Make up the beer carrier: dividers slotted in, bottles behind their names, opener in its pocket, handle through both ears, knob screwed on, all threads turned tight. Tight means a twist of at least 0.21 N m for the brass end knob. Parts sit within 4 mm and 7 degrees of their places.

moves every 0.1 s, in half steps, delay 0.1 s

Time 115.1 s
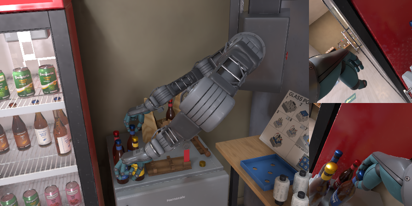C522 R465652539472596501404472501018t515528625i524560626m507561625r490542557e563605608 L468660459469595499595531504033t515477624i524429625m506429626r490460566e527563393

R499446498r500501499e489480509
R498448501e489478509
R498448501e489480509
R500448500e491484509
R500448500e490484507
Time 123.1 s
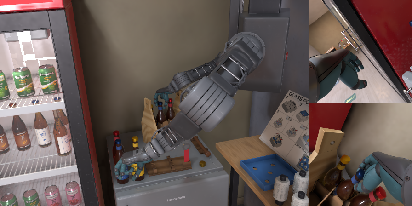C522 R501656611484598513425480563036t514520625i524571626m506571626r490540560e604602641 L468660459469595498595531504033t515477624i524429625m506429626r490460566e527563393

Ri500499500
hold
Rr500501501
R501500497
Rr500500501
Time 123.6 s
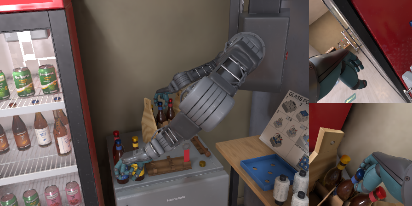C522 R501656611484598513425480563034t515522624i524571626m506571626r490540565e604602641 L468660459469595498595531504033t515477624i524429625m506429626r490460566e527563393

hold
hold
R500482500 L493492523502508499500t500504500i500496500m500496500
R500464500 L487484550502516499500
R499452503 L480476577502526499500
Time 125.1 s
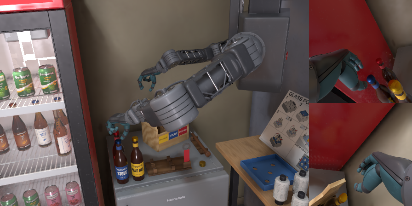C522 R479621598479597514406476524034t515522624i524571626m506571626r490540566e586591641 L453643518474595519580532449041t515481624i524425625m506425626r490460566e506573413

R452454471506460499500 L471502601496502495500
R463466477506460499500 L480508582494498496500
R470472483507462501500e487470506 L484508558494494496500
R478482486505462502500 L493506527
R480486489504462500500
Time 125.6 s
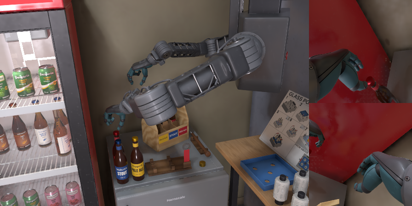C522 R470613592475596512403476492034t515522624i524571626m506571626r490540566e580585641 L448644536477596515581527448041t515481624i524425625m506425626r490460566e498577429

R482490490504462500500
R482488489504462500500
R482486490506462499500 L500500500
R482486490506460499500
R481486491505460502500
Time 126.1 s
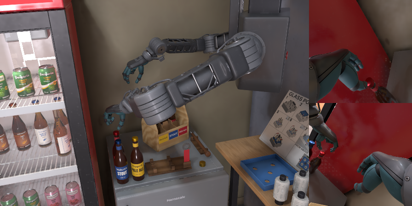C522 R465609589471596507414478455034t515522624i524571626m506571626r490540566e577578642 L447645536477596514581527449041t515481624i524425625m506425626r490460566e497577430

R481488491505462502500
R482490490506464499500
R485490491506464499500
R488490492504470500500
R491494495503480501500
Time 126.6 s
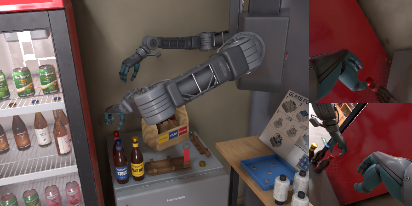C522 R460606587470595502433480429034t515522624i524571626m506571626r490540566e572575639 L447645536477596514581527449041t515481624i524425625m506425626r490460566e497578430

R494496496503490501500
hold
hold
R501502502
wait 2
L504518500501500502500
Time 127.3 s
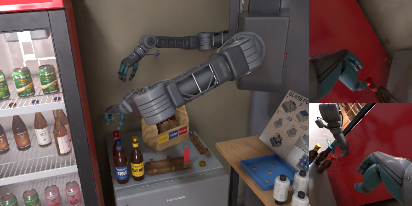C522 R460606586469595502436481426034t515522624i524571626m506571626r490540566e571575638 L447645536477596514581527448041t515481624i524425625m506425626r490460566e497578430

L509536500
L509550500503500501500
L504550498t500494500i500504500m500506500e502520510
L501546497
L500536500i500504500m500506500
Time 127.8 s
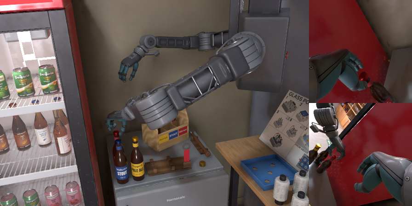C522 R460606586469595502436481426034t515522624i524571626m506571626r490540566e571576639 L449655536476596516581529449036t515478624i524427625m506428626r490460566e498583432

L500522500t500496500i500504500m500506500
L500508500t500496500i500504500m500506500
Lt500496500i500504500m500506499
Lt500496500i500504500m500506499
Lt500501500i500504500m500503500
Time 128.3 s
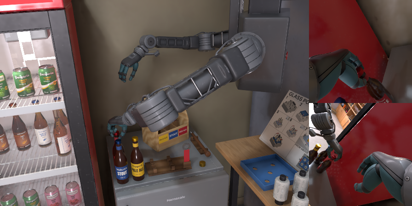C522 R460606586469595502436481426034t515522624i524571626m506571626r490540566e571576639 L449659536476596516581529449022t515472625i524434625m506437625r490460566e498584433

Li500504500m500501500
Li500505500m500500499
Lt500498500i499500500m500502499
Lt501490498i499502499m500505498r500500499
Lt502482495i499505498m500508497r500500497
Lt502485496i499506498
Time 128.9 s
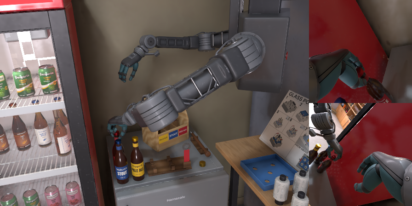C522 R460606586469595502436481426034t515522624i524571626m506571626r490540566e571576639 L449658536476596516581529449020t515472624i523437625m506438625r490460566e498584433

L500496500r500500497
L501490502i499506498r500500497
L504482505
L509470509497502499500t501485496i499507498m499508497r500500497
L521458517497506497500t501482495i499508498m499509497
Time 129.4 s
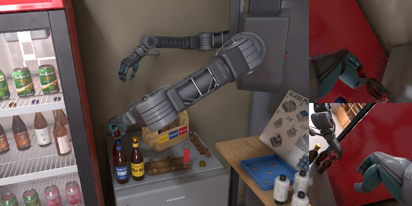C522 R460606586469595502436481426034t515522624i524571626m506571626r490540566e571576639 L450658536476596516581528449019t515472624i523437625m507439625r490459561e498584433

L534448526496510495500t501480494r500499497
L549446535493514494500
L560444545490516493500t501479493i499509497m500510496r500499498e481470522
L573448555489518490500r500499498e478470534
L579448559488520488500e477472541
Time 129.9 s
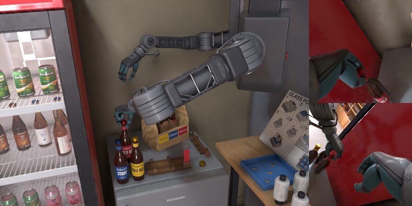C522 R460606586469595502436481426034t515522624i524571626m506571626r490540566e571575639 L462645545482598511576521439018t515471624i524438625m506439625r490458557e494577437

L584450561488522488500e478478549
L584452561487522491500e479480556
L585452563487522491500e480478562
L583452563488522488500e482478567
L583454563489520490500e485480575
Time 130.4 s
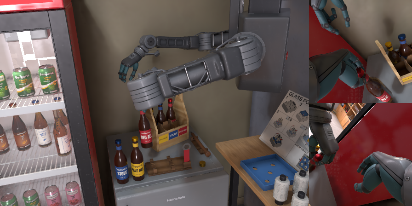C522 R460606586469595502436481426034t515522624i524571626m506571626r490540566e571575639 L485633560493600502564506423017t515471624i524439625m507440625r490458556e489571451

L582456566492518493500e490482579
L582462571495516494500e495486586
L577466575498512496500e500496583
L575474578504506500500e506502587
L574478581510504502500e513506586
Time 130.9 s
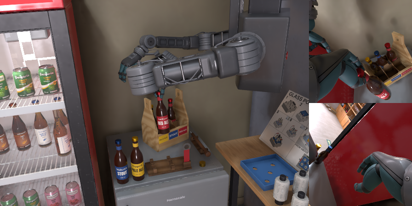C522 R460606586469595502436481426034t515522624i524571626m506571626r490540566e571575638 L504624575498600497553499415017t515471624i524439625m507440625r490458556e488569468

L568484579512500503500e518508584
L562488580514498507500e523514582
L554494572514496507500e525512574
L548496562514496507500e523510560
L534496546511496506500
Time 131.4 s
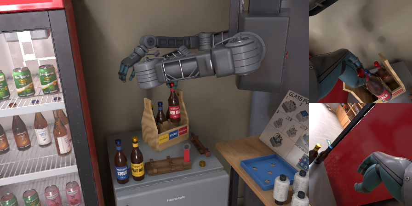C522 R460606586469595502436481426034t515522624i524571626m506571626r490540566e571576638 L521621596494599508553510416017t515471624i524439625m507440625r490458556e493572490

L525496535509496505500
L514496522505498502500
L508496512503500501500
L502496504503500501500
hold
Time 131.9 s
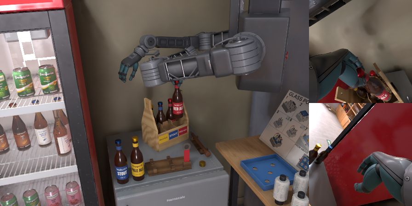C522 R460606586469595502436481426034t515522624i524571626m506571626r490540566e571576639 L527621604490598515554518418017t515471624i524439625m507440625r490458556e497574498

hold
hold
L501500502
L502502504
L500508504
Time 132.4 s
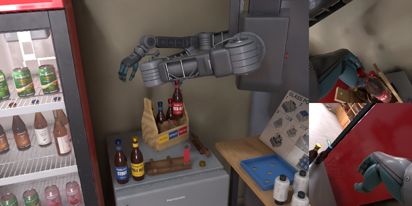C522 R460606586469595502436481426034t515522624i524571626m506571626r490540566e571576639 L528621605490598515554518418017t515471624i524439625m507440625r490458556e497574499

L500516504
L501526506498500501500
L502534505
L501546506e509518505
L499556503e510522502
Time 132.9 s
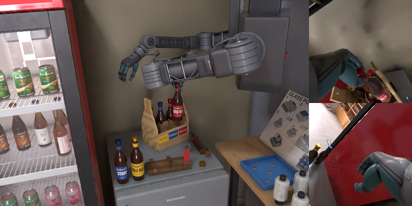C522 R460606586469595502436481426034t515522624i524571626m506571626r490540566e571576639 L528628606490598514554518418017t515471624i524439625m507440625r490458556e499578500

L501564502e512528501
L500568500e512530501
Re499494503 L500566500e513530501
L500558500e513528501
L500548500e512522501
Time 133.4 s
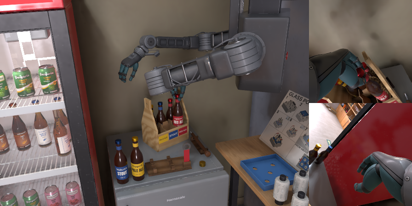C522 R460606586469595502436481426034t515522624i524571626m506571626r490540566e571575639 L528644606490598514554518418017t515471624i524439625m507440625r490458556e501584500

L499538498e507514501
L499522498e504510500
L498510501
hold
hold
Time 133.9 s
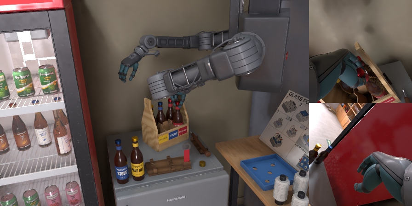C522 R460606586469595502436481426034t515522624i524571626m506571626r490540566e571575639 L528654606490598515554518418017t515471624i524439625m507440625r490458556e503589500

L500496500
hold
hold
L500498500
L499504498t500484495i499506498m499508497r500499500
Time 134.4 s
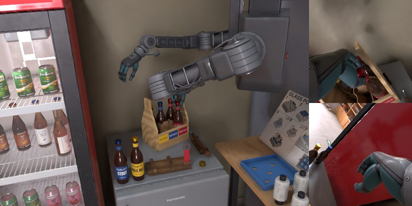C522 R460606586469595502436481426034t515522624i524571626m506571626r490540566e571575639 L528654606490598515554518418017t515471624i524439625m507440625r490458556e503589500

L499506498t500495499i500502500m500503499r500499500
L498504501t500501500i500499500m500499500r500501500
Lt500503500i500497500m500497500r500501500
Lt500504500i500495500m500495500
Lt500506500i500491500m500490500r500501504
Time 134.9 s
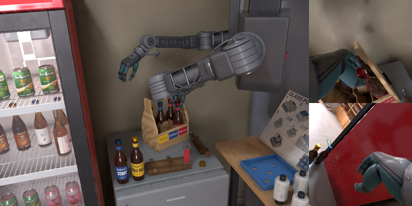C522 R460606586469595502436481426034t515522624i524571626m506571626r490540566e571575639 L528655606490598515554518418022t515474625i524436625m506437626r490458556e504589500

Lt500504500i500494500m500492500r500501505
Lt500501500m500496500r500501505
Lr500501506
L499498498r500501505
L500482500
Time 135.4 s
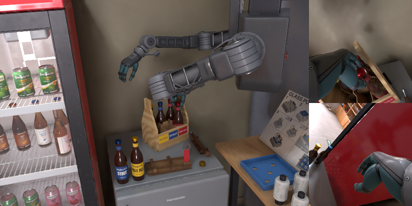C522 R460606586469595502436481426034t515522624i524571626m506571626r490540566e571575639 L528655606490598515554518418033t515478625i524429625m506429626r490460563e504589500

L500462500
L499448498r500500501
L496446491e484472494
L485462463498496501500e475474474
L473482431499492503500e469486446
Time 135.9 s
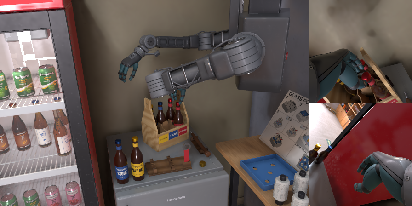C522 R460606586469595502436481426034t515522624i524571626m506571626r490540566e571575639 L527644605490598515554518418033t515477625i524429625m506429626r490460566e500584497

L464502405499488503500e467498423
L460510397499488503500e470498413
L457514394497488503500e474498409
R501502497499500498500t500496501i500504500m500504500 L457514394497488503500e480496406
R502508484497506497500 L459514394499488503500e486494405
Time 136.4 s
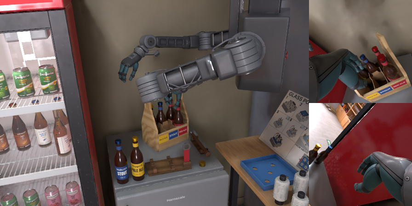C522 R460606586469595502436481426034t515522624i524571626m506571626r490540566e571575639 L517645580486598513562519424033t515477625i524429625m506429626r490460566e492583474

R505518467495514498500 L459514394500488504500e490490404
R507530448490524498500t501499500 L459514394498488505500e496488403
R509538437489530494500 L459514394497488503500e503488400
R510542430489532494500 L459514394499488503500e511486397
R510544425487532495500 L458514392499488503500e516480399
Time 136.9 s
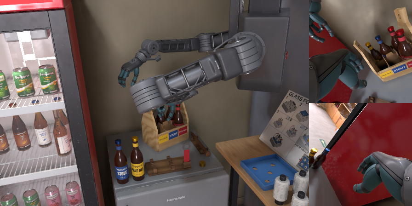C522 R461613575473596501423478440041t515519625i524575626m506575626r490540566e569579636 L506648552481598510569520431033t515477625i524429625m506429626r490460566e492580448

R512544424486534493500 L458514392497488503500e524480402
R510544425486534493500 L457514394498488505500e532482400
R511542427487534495500 L459514394500488504500e539478401
R511542427487534495500 L461514393499488503500e544472403
R511542427487534495500 L458514392499488503500e551472409
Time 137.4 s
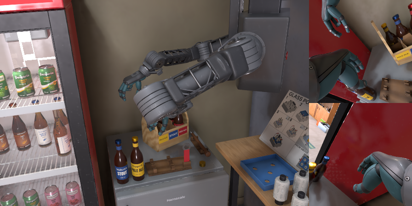C522 R465624555477597496408477468041t515519625i524575626m506575626r490540566e565591625 L494652524477597508576523439033t515477625i524429625m506429626r490460566e501574422

R509544428487534495500 L456514393499488503500e555470414
R511544427487534495500 L459512394500488504500e559468421
R511544427487534495500 L459512394500488504500
R511544427489534494500 L458514392497488503500
R512544429488534492500 L458514392497488503500
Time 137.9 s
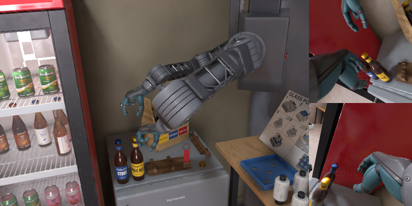C522 R467636536480598491402480501041t515519625i524575626m506575626r490540566e561603607 L483655496474596504581524447033t515477625i524429625m506429626r490460566e517566401

R510542430489532494500 L458512392500486504500
R511538436489530496500 L461512393500486504500
R509530448492524497500e490508448 L460512397499488503500
R506522464492516497500e483490472 L462510405499490503500
R502510484497508499500e486488489 L468508424499492503500
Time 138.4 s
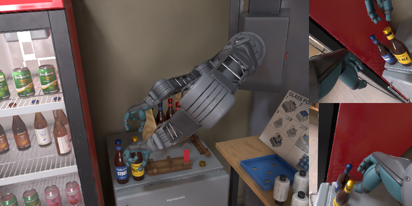C522 R470645519481597486405486528041t515519625i524575626m506575626r490540566e559607592 L472659469471596500586526456033t515477625i524429625m506429626r490460566e531560391

L480506445499494503500
R500502500500500500500 L490504472501496502500
hold
hold
hold
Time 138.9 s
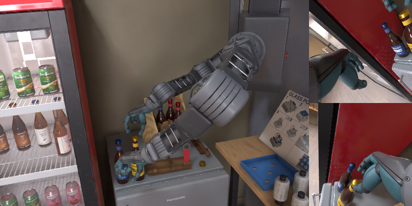C522 R470646518481597486406486530041t515519625i524575626m506575626r490540566e558606591 L468660459469595499587528460033t515477625i524429625m506429626r490460566e534558390

L500500500
hold
R500508500e496496502
R500524500502500499500e491488504
R499540503e489484505
R500546500e489484505
R500546500t500506500i500494500m500494500e494492501
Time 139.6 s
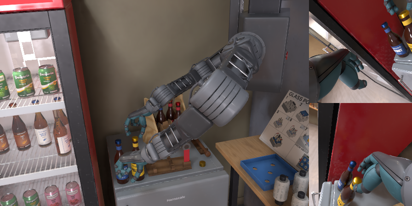C522 R470652518482597487406486530041t515519625i524575626m506575626r490540566e557604592 L468660459469595499587528460033t515477625i524429625m506429626r490460566e533558390

R500540500e498500496
R500528500t500506500i500494500m500494500
R500514500t500505500i500494500m500494500
Rt500505500i500494500m500494500
Rt500505500i500494500m500494500
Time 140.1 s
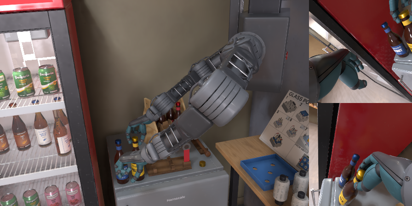C522 R470659518482597487406486530025t515526625i524566626m506566626r490540566e557604591 L468660459469595499587528460033t515477625i524429625m506429626r490460566e533558390

Rt500503500i500493500m500494500
Rt500500499i500493499m500494499
Rt500506499i500497499m500498499
Rt501515496i499496498m500496497r500500498
Rt502523493i498493497m500493496r500500497
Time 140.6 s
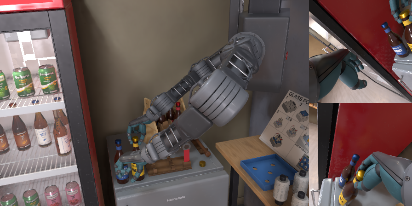C522 R470659519482597487406486530019t515527625i524560626m506561626r490540566e557604591 L468660459469595499587528460033t515477625i524429625m506429626r490460566e533558390

Rt502523492i498490496m500490495r500500497
Rt502521493i498489496r500500497
R500496500r500500497
R500494500r500500497
R500488500501500502500r500500497
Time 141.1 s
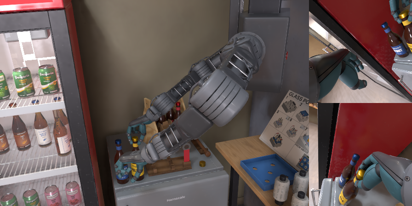C522 R470659518482597487406486530017t516530624i524561625m507562625r490540561e557604591 L468660459469595499587528460033t515477625i524429625m506429626r490460566e533558390

R498478501
R497468499r500501497
R498462501
R500452500
R500448500r500501499
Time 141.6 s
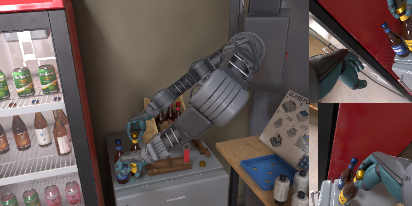C522 R470652519481597487406486530017t515530624i524561625m507562625r490541557e556602593 L468660459469595499587528460033t515477625i524429625m506429626r490460566e534558390

R498446501e489480509
R498448501e483472512
R498446501r500501499e478462514
R500448500e479462512
R500448500e484470509
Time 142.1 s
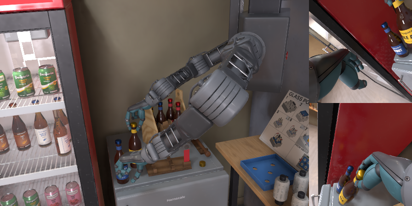C522 R470640519481597487406485530017t515530624i524561625m507562625r490542556e553597595 L468660459469595499587528460033t515477625i524429625m506429626r490460566e533558390

R499448498e484470507
R501446502e484468509
R502444505e484462514
R506444513499502498500e489462518
R512448523500504496500e495472522
